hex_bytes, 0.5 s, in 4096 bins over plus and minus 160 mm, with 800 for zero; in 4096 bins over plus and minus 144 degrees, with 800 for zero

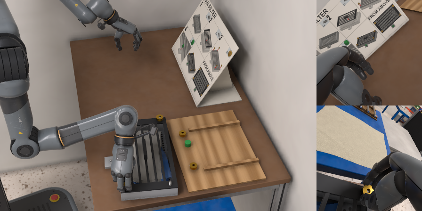R -109 1238 1029, 2 100 1, -19 1 -98, 16, tips 17 31 123, 25 63 124, 6 64 125, -14 43 56. L -136 1153 1681, -2 100 1, -99 -2 -11, 46, tips 17 -16 124, 26 -78 125, 6 -78 125, -15 -78 121. Base. Camera 1307, -1 66 75, 100 1 0

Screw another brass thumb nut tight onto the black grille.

7EF7FB8037FF7F9838FBF80080080080080080080080080080080080080080080080080080085C8008008008008008008008008008008008007FF8007FF
